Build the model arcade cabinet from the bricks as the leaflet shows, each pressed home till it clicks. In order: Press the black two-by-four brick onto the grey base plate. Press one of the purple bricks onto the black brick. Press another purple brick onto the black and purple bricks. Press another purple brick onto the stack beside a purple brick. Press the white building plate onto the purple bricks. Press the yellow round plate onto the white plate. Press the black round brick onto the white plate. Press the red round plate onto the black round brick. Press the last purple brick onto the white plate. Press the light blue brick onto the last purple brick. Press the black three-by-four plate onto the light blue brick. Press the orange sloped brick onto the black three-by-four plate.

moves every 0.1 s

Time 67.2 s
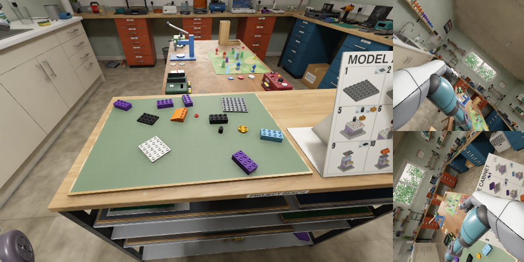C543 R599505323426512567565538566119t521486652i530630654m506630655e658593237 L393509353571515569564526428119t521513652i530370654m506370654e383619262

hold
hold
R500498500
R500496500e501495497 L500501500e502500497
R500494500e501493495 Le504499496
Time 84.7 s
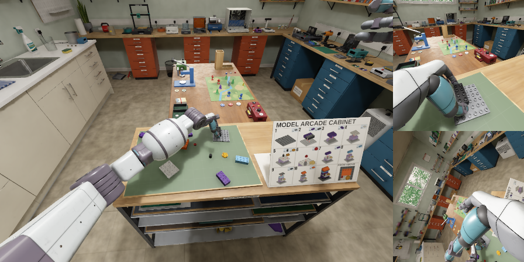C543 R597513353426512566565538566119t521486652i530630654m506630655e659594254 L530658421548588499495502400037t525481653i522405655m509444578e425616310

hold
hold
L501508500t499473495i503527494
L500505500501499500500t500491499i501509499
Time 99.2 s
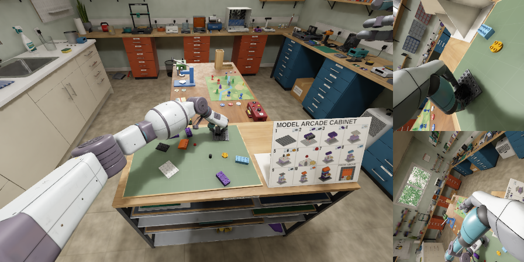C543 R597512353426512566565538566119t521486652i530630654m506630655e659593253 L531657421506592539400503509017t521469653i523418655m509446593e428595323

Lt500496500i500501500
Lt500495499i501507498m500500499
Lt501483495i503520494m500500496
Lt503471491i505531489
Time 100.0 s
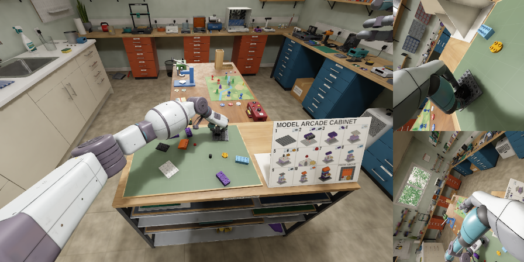C543 R597512353426512566565538566119t521486652i530630654m506630655e659594253 L531657421506592539400502509013t521466653i523421655m509445586e428595323

L500505501500500502500m500500496
L500507501500500503500
L500509501500500504500i506533487m500500496
L501510501501499505500
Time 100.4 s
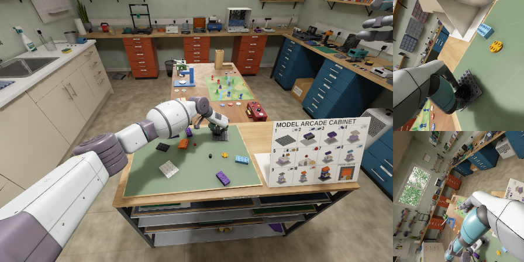C543 R597512353426512566565538566119t521486652i530630654m506630655e659594254 L532657421503592539400499509013t521467653i523422655m509445581e430594325

L501510501501499507500
L500510501500500508500m500499498
L500510502500500508500
L500510501500500508500
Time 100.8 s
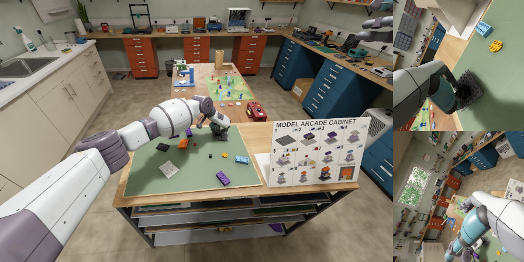C543 R597512353426512566565538566119t521486652i530630654m506630655e659594254 L532657421497591540401493509014t522468653i524423654m509444579e431592326

L499511501500500507500
L498511502499499505500
hold
hold
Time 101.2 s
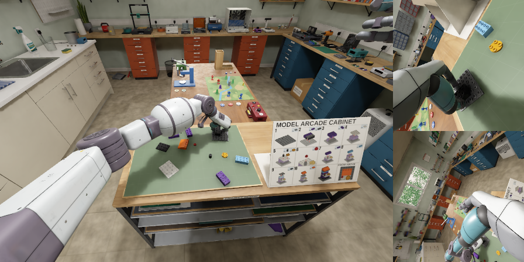C543 R597512353426512566565538566119t521486652i530630654m506630655e659594254 L533657421494591540401490509014t522468653i524424654m509444579e433591327

L498507501500500502500
L498503500500500501500
L499500500500499501500
L499498500500499501500
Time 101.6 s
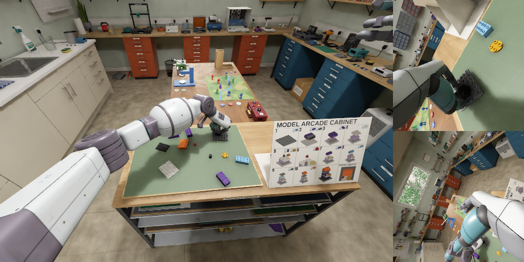C543 R597512352426512566565538566119t521486652i530630654m506630655e659593253 L532656420495591540401491508014t521468653i524423654m509444579e431591325

L500495500
L500493499500500500500
L500495496500501497500
L498499493499501494500
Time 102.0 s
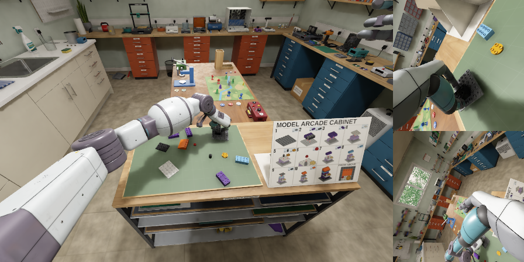C543 R597512352426512566565538566119t521486652i530630654m506630655e659593253 L532654419498591541401494509014t521467653i524422655m509444579e429591325

L497501492498500493500
L497500493498500493500
L498501495499500495500
hold
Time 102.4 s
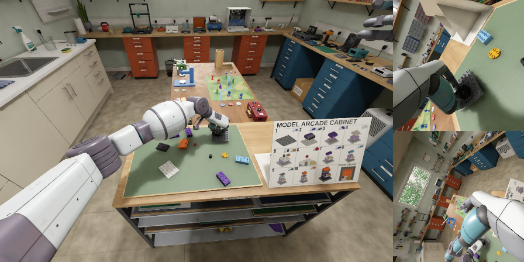C543 R597512352426512566565538566119t521486652i530630654m506630655e659593253 L532654417505592539400502509014t521467653i524422655m509444579e425595322

hold
L500502500
hold
hold
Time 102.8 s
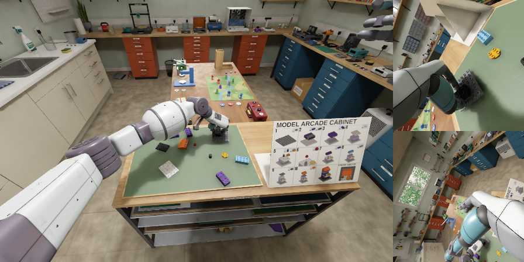C543 R597512352426512566565538566119t521486652i530630654m506630655e659593253 L531654417505592539400502509014t521467653i524422655m509444579e425595322

hold
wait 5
L501501499
Lt506467489i506533486
L500501500
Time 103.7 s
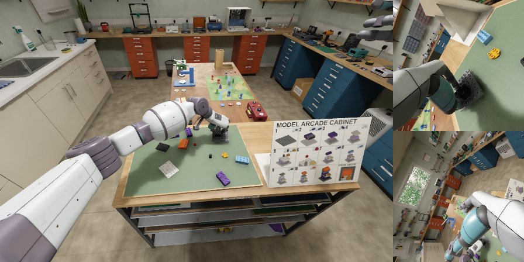C543 R597512352426512566565538566119t521486652i530630654m506630655e659593253 L532654416505592539400502509014t521467653i523422655m509444579e425596322

hold
hold
L501503499500500503500
L502506499501500507500
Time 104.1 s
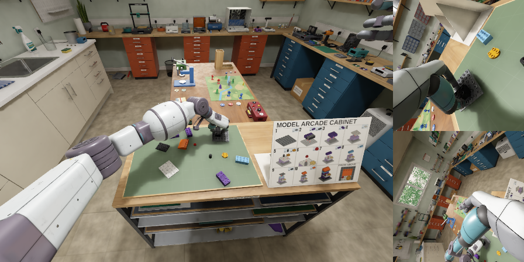C543 R597512352426512566565538566119t521486652i530630654m506630655e659593253 L532655417504592539400500509014t522468653i523423655m509444579e425595322

L503506500501500510500
L503505500501500510500e512486509
L503503500501500509500
L502506500500500510500
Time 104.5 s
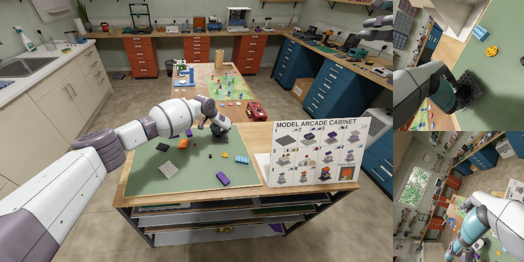C543 R597512353426512566565538566119t521486652i530630654m506630655e659594253 L532656417492591541401487509014t522468653i523423655m509444579e430590326

L502507500500499510500
L502506500500499511500
L501506500500500511500
L501506500501500511500
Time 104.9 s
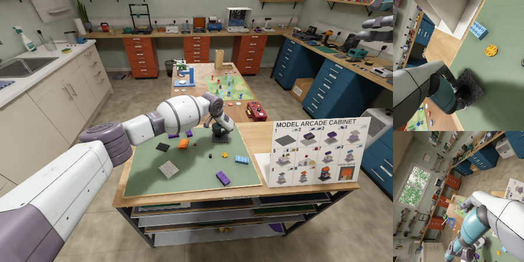C543 R597512353426512566565538566119t521486652i530630654m506630655e659594254 L533656417479589541404474508014t522469653i524424654m509444579e436586329

L501506500501500510500
L500505500500500510500t503465488i506531487
L499503500500500508500
L498500500500499505500
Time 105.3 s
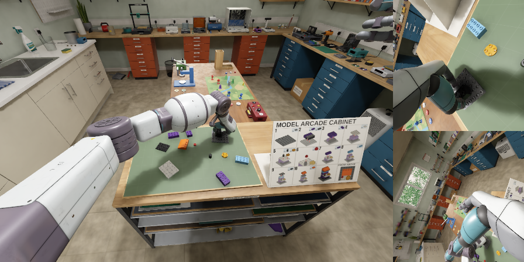C543 R597512353426512566565538566119t521486652i530630654m506630655e659594253 L534656417470585543407463508014t522468653i524423654m509444579e441583331

L498498500
L498495500
L499494500
L500495500
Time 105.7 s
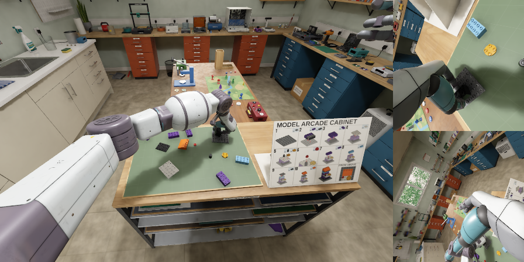C543 R597512352426512566565538566119t521486652i530630654m506630655e659593253 L533654416467584543408460507014t521468653i524423654m509444579e441581330

hold
L501500500
hold
hold
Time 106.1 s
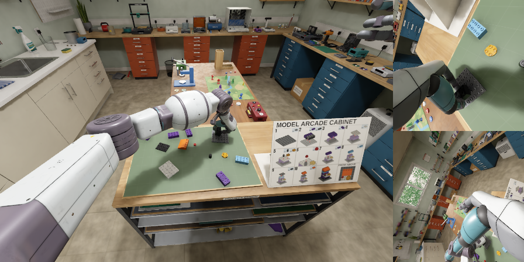C543 R597512353426512566565538566119t521486652i530630654m506630655e659594253 L533653417467584542409460507014t521468653i524423654m509444579e441581331

hold
L498501498499500495500
L497502496498500489500
L494503495498500485500
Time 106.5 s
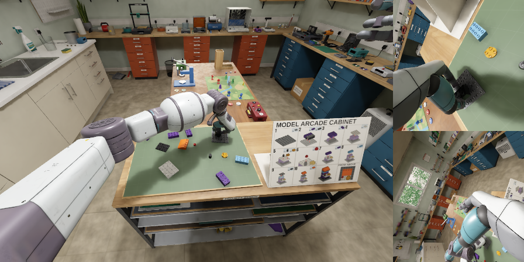C543 R597512353426512566565538566119t521486652i530630654m506630655e659594253 L533654415475588541405470508014t521468653i524423654m509444579e437583330

L494502495499500483500e469517490
L494502496499500483500
L495502496498500485500
L497502496498500488500
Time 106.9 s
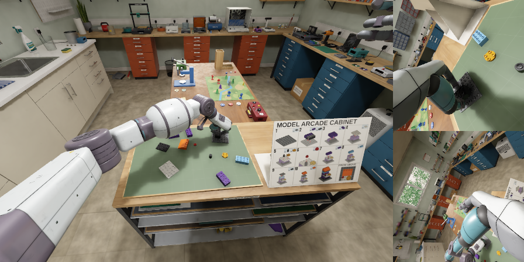C543 R597512352426512566565538566119t521486652i530630654m506630655e659594253 L532654414494592539401490508014t521468653i524423654m509444579e426591325

L498502497499500491500
L498501499500500494500
L499501499500500497500
L500500500500500498500
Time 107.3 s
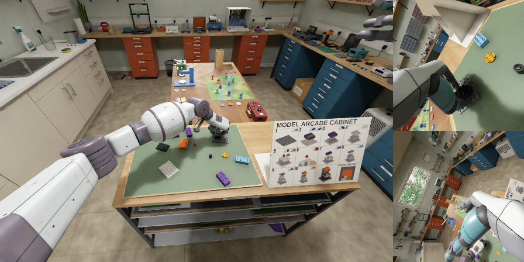C543 R597512352426512566565538566119t521486652i530630654m506630655e659593253 L531654413503592539400500508014t521468653i524423654m509444579e422595322

hold
hold
hold
L500502499
L499503499500499500500
